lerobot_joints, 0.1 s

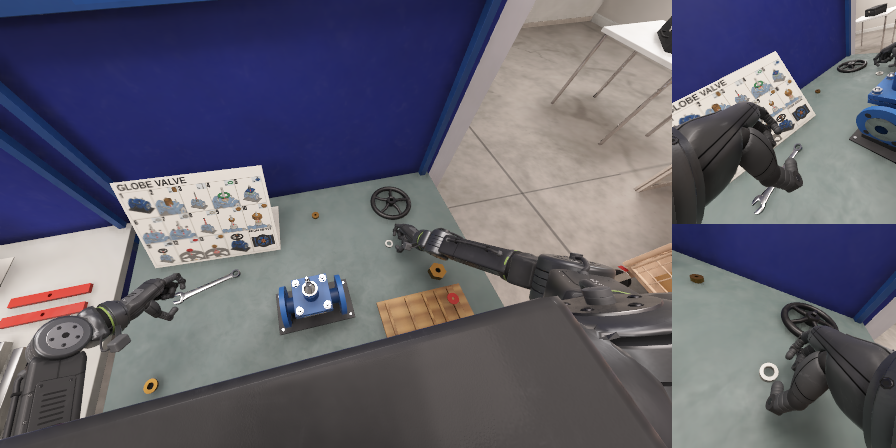R joints 19 48 -62 69 21 -7 72, 467 -308 28, 7 37 -93, 99 -17 1, 22, tips 13 15 91, 14 63 92, 5 37 63, -8 34 56, -18 33 50. L joints -26 30 20 112 75 -62 -29, 358 304 202, 0 -40 -92, -93 33 -14, 24, tips 14 -14 91, 13 -65 91, 6 -36 62, -8 -34 55, -18 -33 50. Torso joints 941. Base. Head -13 58. Camera 119 -16 796, 51 -12 -85, -23 -97 0
{"right_j1.pos": 19.1, "right_j2.pos": 48.2, "right_j3.pos": -62.4, "right_j4.pos": 68.6, "right_j5.pos": 21.4, "right_j6.pos": -6.6, "right_j7.pos": 72.3, "right_grip.pos": 27, "right_thumb_x.pos": 13.5, "right_thumb_y.pos": 15.3, "right_thumb_z.pos": 90.6, "right_index_x.pos": 13.6, "right_index_y.pos": 63.0, "right_index_z.pos": 91.8, "right_middle_x.pos": 5.4, "right_middle_y.pos": 36.6, "right_middle_z.pos": 62.8, "right_ring_x.pos": -8.2, "right_ring_y.pos": 33.6, "right_ring_z.pos": 55.7, "right_little_x.pos": -17.8, "right_little_y.pos": 32.7, "right_little_z.pos": 49.7, "left_j1.pos": -25.5, "left_j2.pos": 29.8, "left_j3.pos": 20.3, "left_j4.pos": 111.6, "left_j5.pos": 75.0, "left_j6.pos": -61.9, "left_j7.pos": -28.6, "left_grip.pos": 30, "left_thumb_x.pos": 13.6, "left_thumb_y.pos": -14.3, "left_thumb_z.pos": 90.5, "left_index_x.pos": 13.3, "left_index_y.pos": -65.0, "left_index_z.pos": 91.2, "left_middle_x.pos": 5.5, "left_middle_y.pos": -36.4, "left_middle_z.pos": 62.0, "left_ring_x.pos": -8.4, "left_ring_y.pos": -34.0, "left_ring_z.pos": 55.4, "left_little_x.pos": -18.1, "left_little_y.pos": -33.1, "left_little_z.pos": 50.0, "t1.pos": 940.6, "forward.pos": 0.0, "left.pos": 0.0, "turn_left.pos": 0.0, "pan.pos": -13.2, "tilt.pos": 58.1}

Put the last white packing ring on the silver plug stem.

{"right_j1.pos": 18.1, "right_j2.pos": 47.1, "right_j3.pos": -60.6, "right_j4.pos": 67.7, "right_j5.pos": 20.3, "right_j6.pos": -6.4, "right_j7.pos": 72.0, "right_grip.pos": 27, "right_thumb_x.pos": 13.5, "right_thumb_y.pos": 15.7, "right_thumb_z.pos": 90.0, "right_index_x.pos": 13.6, "right_index_y.pos": 63.0, "right_index_z.pos": 91.8, "right_middle_x.pos": 5.4, "right_middle_y.pos": 36.7, "right_middle_z.pos": 62.2, "right_ring_x.pos": -9.0, "right_ring_y.pos": 33.6, "right_ring_z.pos": 55.3, "right_little_x.pos": -17.6, "right_little_y.pos": 32.7, "right_little_z.pos": 49.8, "left_j1.pos": -25.6, "left_j2.pos": 29.8, "left_j3.pos": 20.3, "left_j4.pos": 111.7, "left_j5.pos": 75.0, "left_j6.pos": -61.9, "left_j7.pos": -28.6, "left_grip.pos": 30, "left_thumb_x.pos": 13.5, "left_thumb_y.pos": -14.3, "left_thumb_z.pos": 90.5, "left_index_x.pos": 13.1, "left_index_y.pos": -65.0, "left_index_z.pos": 91.2, "left_middle_x.pos": 5.6, "left_middle_y.pos": -36.2, "left_middle_z.pos": 61.5, "left_ring_x.pos": -8.4, "left_ring_y.pos": -34.0, "left_ring_z.pos": 55.5, "left_little_x.pos": -17.9, "left_little_y.pos": -33.1, "left_little_z.pos": 50.1, "t1.pos": 940.6, "forward.pos": 0.0, "left.pos": 0.2, "turn_left.pos": 0.0, "pan.pos": -13.2, "tilt.pos": 58.0}
